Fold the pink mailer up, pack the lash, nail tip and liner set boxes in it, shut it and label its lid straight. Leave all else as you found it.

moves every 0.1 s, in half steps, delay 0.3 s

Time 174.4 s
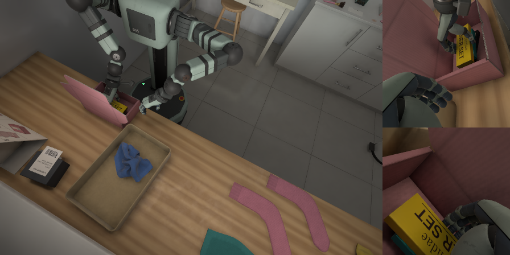C563 R424720391500600499455499411047t513506604i518566605m503567605r490567603e409616441 L474700378500600500599500514044t512489604i518433605m503433605r490432602e558638411

Rt500499500i500512499m500505500
Ri500502500m500499500
R500494502t500501500i500496500
R498476502t500501500
R498454502
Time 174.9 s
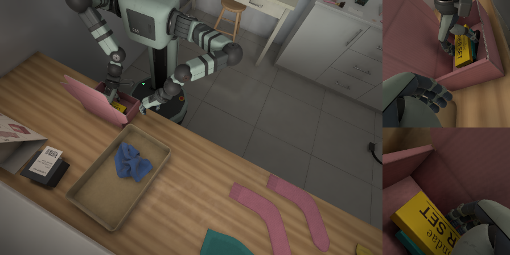C563 R423720391500600500455500411067t512501604i518582605m503579605r490577603e409616440 L474700378500600500599500514044t512489604i518433605m503433605r490432602e558638411

R498430502
R500420504e483454533
R500446504e486472521
R498480502
hold
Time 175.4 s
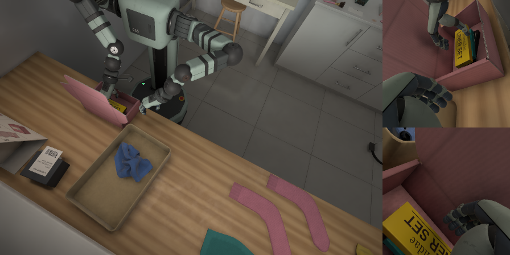C563 R423707391500600500455500411063t512502604i518577605m503577605r490577603e406607447 L474700378500600500599500514044t512489604i518433605m503433605r490432602e558637411

hold
hold
hold
R498500504
hold
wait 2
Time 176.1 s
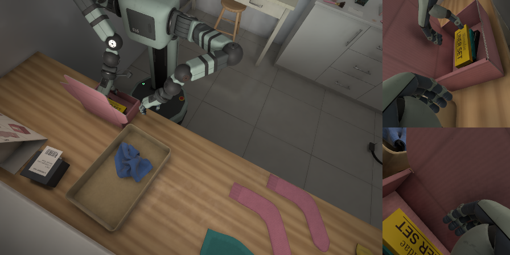C563 R423705391500600500455500411063t512502604i518577605m503577605r490577603e406606448 L474700378500600500599500514044t512489604i518433605m503433605r490432602e558637411

B496502497
B485506490
B470512481
B459517474
B456518472
R502498504 B462516476
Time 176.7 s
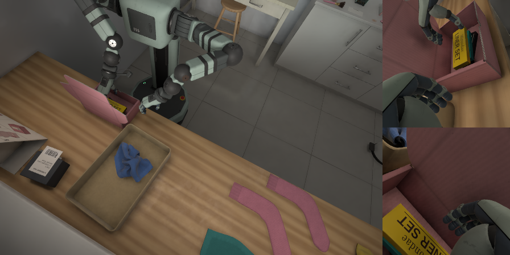C563 R424705396500600501452501412063t512502604i518577605m503577605r490577603e409606454 L475700382500600501599500511044t512489604i518433605m503433605r490432602e560638413

B475510484
hold
hold
hold
hold
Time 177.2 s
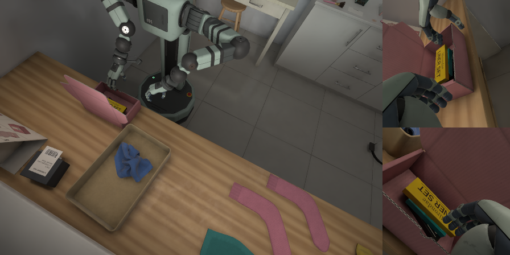C563 R430704414500600500446500416063t512502604i518577605m503577605r490577603e417606471 L480699396500600500600500504044t512489604i518433605m503433605r490432602e565637419

hold
hold
hold
hold
hold
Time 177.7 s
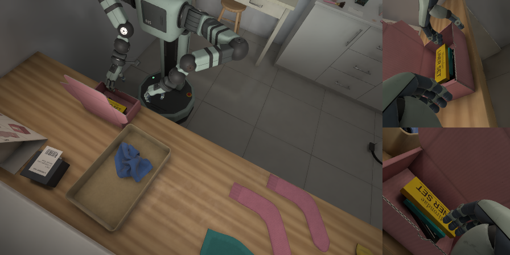C563 R429705413500600500446500416063t512502604i518577605m503577605r490577603e417606471 L479700395500600500600500504044t512489604i518433605m503433605r490432602e565637419

hold
R496498498500488500500t500503500i500496500m500497500r500499500 L495498486499498516500t500497500i500502500m500503500r500502500
R491496491500474500500t500506500i500492500m500494500r500495500 L491498467496494530500t500495500i500505500m500505500r500505500
R487498489500468500500t500510500i500490500m500491500r500492500 L489500459495494536500m500505500
R487498489498468500500t500511500i500489500m500489500r500489500 L487500461495494536500t500495500i500505500m500504500r500505500
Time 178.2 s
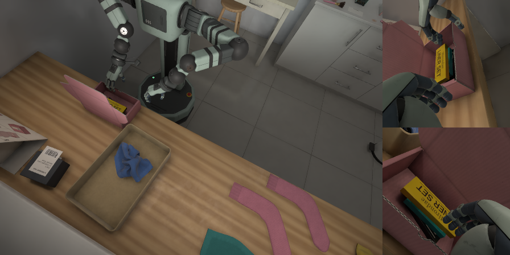C563 R429705412500600500449500414062t512502604i518577605m503577605r490577603e416606471 L478700393495600500600505505043t512489604i518433605m503433605r490432602e566639419

R487498489498468500500t500512500i500489500m500489500r500489500 L487500461495494536500t501496500i500502500m500501500r500504500
R489498489500468498500t500511500i500495500m500489500r500488500 L487500461495494538500t502482496i500510498m500505498
R489498489500470498500t500505500i500496500m500495500r500495500 L487502459495492538500t500499500i500501500m500501500
R489496489498470500500t500503500i500496500m500496500r500495500 L485502457495492538500t501491498i500506499m500504499
R487496489498468500500t500502499i500498500m500499500 L486502455495494540500t499508502i500496501m500499501
